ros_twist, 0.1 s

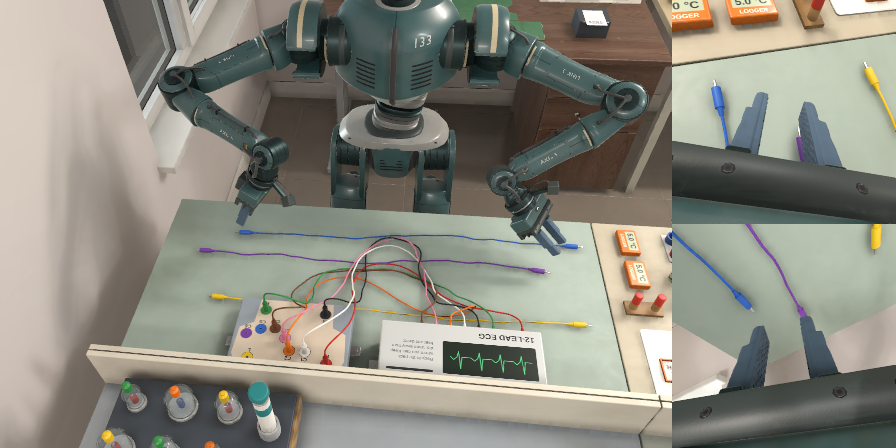R 384 -331 131, 6 -40 -91, 96 -22 16, 31. L 359 408 75, 33 70 -64, 90 -43 -1, 31. Base. Camera 1301 48 1145, -66 -12 -74, -13 99 -4

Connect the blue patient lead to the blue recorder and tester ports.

right_twist: {linear: {x: -0.122, y: -0.041, z: -0.152}, angular: {x: -0.90, y: 0.38, z: 0.43}}
right_gripper: {position: 0.031}
left_twist: {linear: {x: -0.133, y: 0.093, z: -0.055}, angular: {x: 0.01, y: -0.01, z: 0.91}}
left_gripper: {position: 0.031}
cmd_vel: {linear: {x: 0.000, y: 0.000}, angular: {z: 0.00}}
